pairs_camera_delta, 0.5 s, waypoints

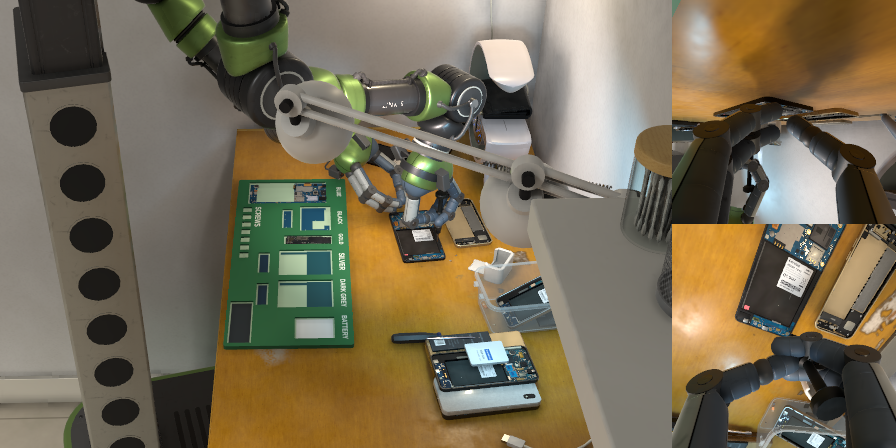R 159 2 1688, 15 74 65, 77 -50 40, 0, tips 0 4 125, 12 -1 128, -12 4 128. L 106 -42 1817, 64 76 -8, 65 -50 57, 4, tips 0 11 146, 12 -10 146, -12 -10 147. Base. Camera 1054, 0 -81 -58

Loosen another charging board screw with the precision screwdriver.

R: position x=+3 y=+0 z=+0 rotation rx=-0.5 ry=+53.1 rz=+38.1 thumb thumb_x=+0 thumb_y=+14 thumb_z=-13 index index_x=+0 index_y=-14 index_z=-10 middle middle_x=+0 middle_y=-11 middle_z=-7 | L: position x=-1 y=+1 z=+1 rotation rx=+0.1 ry=+0.0 rz=+0.1 grip=+1 thumb thumb_x=+0 thumb_y=+1 thumb_z=+0 index index_x=+0 index_y=-2 index_z=+1 middle middle_x=+0 middle_y=+0 middle_z=+0 | base forward=+0 left=+0 turn_left=+0.0
